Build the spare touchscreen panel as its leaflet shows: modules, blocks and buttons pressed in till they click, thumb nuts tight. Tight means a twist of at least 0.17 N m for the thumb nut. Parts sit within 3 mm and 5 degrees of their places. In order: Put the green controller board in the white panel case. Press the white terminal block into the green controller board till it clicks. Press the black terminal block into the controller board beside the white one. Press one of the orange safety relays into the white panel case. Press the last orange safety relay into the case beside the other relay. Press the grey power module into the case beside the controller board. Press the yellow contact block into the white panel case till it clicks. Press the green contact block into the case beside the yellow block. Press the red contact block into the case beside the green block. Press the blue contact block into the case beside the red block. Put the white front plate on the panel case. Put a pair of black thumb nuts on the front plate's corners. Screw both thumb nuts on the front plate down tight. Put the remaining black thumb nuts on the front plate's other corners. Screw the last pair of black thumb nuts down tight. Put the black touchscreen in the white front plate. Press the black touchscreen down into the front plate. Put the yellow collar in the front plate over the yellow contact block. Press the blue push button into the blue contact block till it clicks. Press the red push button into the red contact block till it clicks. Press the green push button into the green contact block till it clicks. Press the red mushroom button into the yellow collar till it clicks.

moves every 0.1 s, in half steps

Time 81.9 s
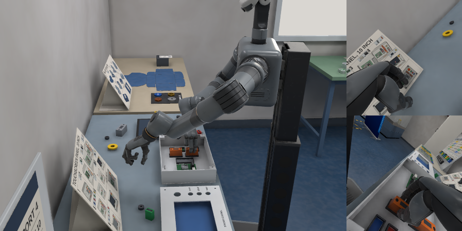C524 R526722644501600498509497400016t517530623i525564624m506563625r486543556e574661738 L463696575500600500599500485031t517477623i526430625m506430625r487460567e546603519

R500498500t500499500i500501500m500501500
Rt500499500i500501500m500501500
Rt500499500i500502500m500502500
R501490502t500499500i500502500m500502500
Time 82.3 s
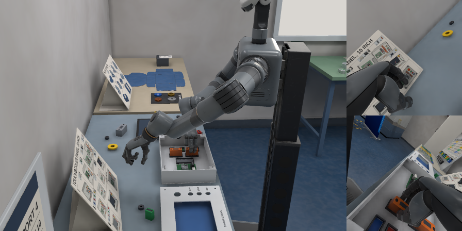C524 R526721644501600498509498400021t517528623i525566625m506566625r486543556e574661738 L463696575500600500599500485031t517477623i526430625m506430625r487460567e546603519

R501480502t500495500i500505500m500505500r500499502
R500466500t500495500r500499505
R499450498i500502500r500497506 L502500499
R494422502t500499500r500498506
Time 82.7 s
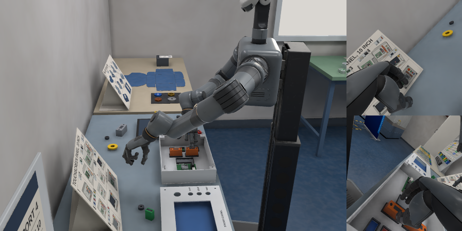C524 R526712644501600498509498400030t517523623i526570625m506570625r487540562e573659740 L464696574500600500599500485031t517477623i526430625m506430625r487460567e546603519

R485400510502502499500t500498500i500502500m500502500r500499505
R455414530502518499500t500492500i501508500m500508500r500500504
R425442550500538500500t500489500i501511500m500510500e501484517
R407472560500552500500i501508500
